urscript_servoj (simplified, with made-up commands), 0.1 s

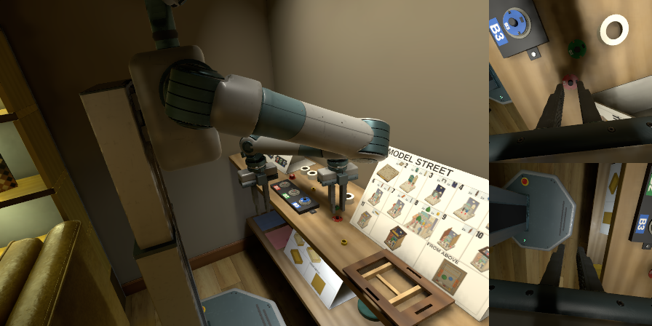R joints 67 6 -116 135 54 -88 44, 248 1 93, 0 0 -100, 100 0 0, 24. L joints 58 8 -89 90 -121 87 -15, 511 -65 48, 0 0 -100, 99 -13 0, 26. Torso joints 831. Base. Camera 21 -786 652, 21 89 -41, 95 -29 -14
right: servoj([1.1664, 0.1085, -2.0198, 2.3494, 0.9425, -1.5400, 0.7726])
right: rq_move(207)
left: servoj([1.0210, 0.1312, -1.5453, 1.5647, -2.1180, 1.5249, -0.2565])
left: rq_move(204)
set_torso([0.831])
set_base([0.000, 0.000, 0.0000])

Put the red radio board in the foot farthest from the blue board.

left: servoj([1.0074, 0.1314, -1.5555, 1.5517, -2.1376, 1.5036, -0.2612])
set_base([0.000, 0.000, 0.0001])
